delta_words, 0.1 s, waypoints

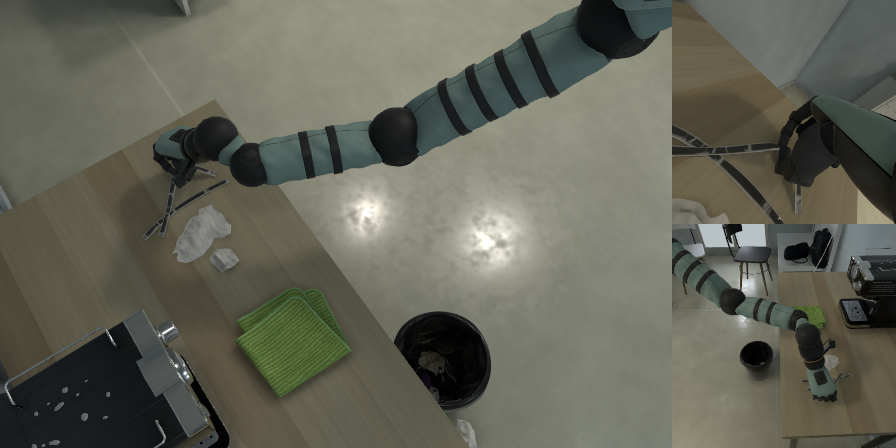R -319 1144 640, -8 100 -6, -79 -3 62, 0, tips 15 38 109, 21 50 110, 5 45 65, -12 42 57, -28 39 52. Base. Camera 1900, 0 91 42, 100 0 0

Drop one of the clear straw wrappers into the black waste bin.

R right 9 up 10 away 1 tipnear 1 ccw 2 tipleft 3 open 1t501505498i500495497m500500500r500500500l500499501 B500500500
